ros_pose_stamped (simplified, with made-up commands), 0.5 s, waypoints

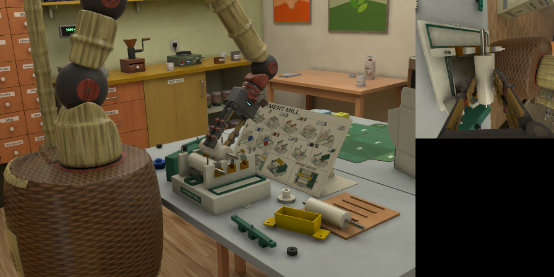R 401 -17 859, -66 -6 -75, -74 -7 66, 42. Base. Camera -219 -1152 1254, 44 85 -28, 88 -47 -6
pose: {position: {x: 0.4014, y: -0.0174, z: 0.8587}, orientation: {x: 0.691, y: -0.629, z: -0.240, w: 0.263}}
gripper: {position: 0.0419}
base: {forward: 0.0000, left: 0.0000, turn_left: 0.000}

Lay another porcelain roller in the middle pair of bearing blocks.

pose: {position: {x: 0.4017, y: -0.0176, z: 0.8474}, orientation: {x: 0.691, y: -0.629, z: -0.241, w: 0.264}}
gripper: {position: 0.0311}
base: {forward: 0.0001, left: 0.0000, turn_left: 0.000}
